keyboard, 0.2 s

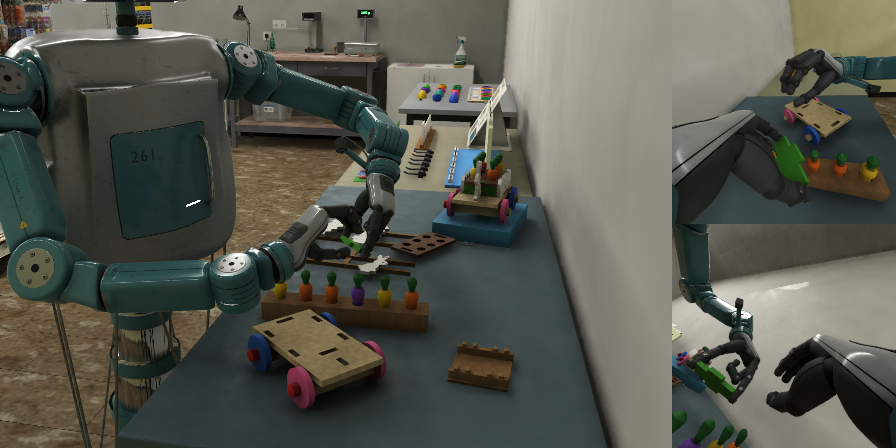R 19 373 1029, 71 42 57, 33 -91 26, 25, tips 15 27 124, 23 67 126, 6 67 125. L 36 421 1138, -48 86 -20, -39 -1 92, 50, tips 15 -4 125, 16 -94 126, 6 -45 63. Base. Camera 1403, 0 32 95, 100 0 0

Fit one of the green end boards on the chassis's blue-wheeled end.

L> d7 r15 s41 i2 q7 l3 x15 index -1 0 0
